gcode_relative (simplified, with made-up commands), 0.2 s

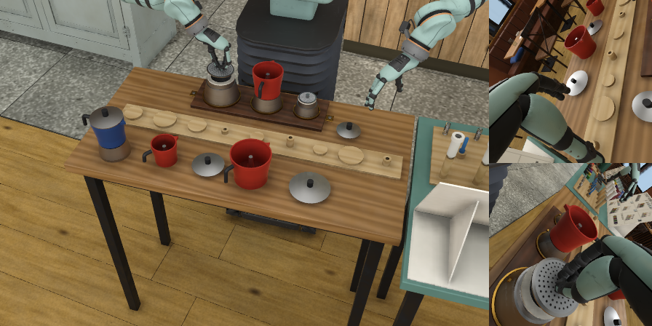R 376 -118 922, -1 3 -100, 17 98 3, 3, tips 13 29 104, 18 46 106, 4 45 104. L 457 326 972, 0 0 -100, -77 64 0, 81, tips 12 11 103, 18 -90 104, 3 -90 105. Base. Camera 1501 292 1788, -66 -20 -73, -28 96 -1

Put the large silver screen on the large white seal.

T1 G91 G1 X-0.5 Y-0.8 Z-9.1 A2.3 B1.4 C0.1 S0.0
T2 G91 G1 X-0.5 Y-0.3 Z0.2
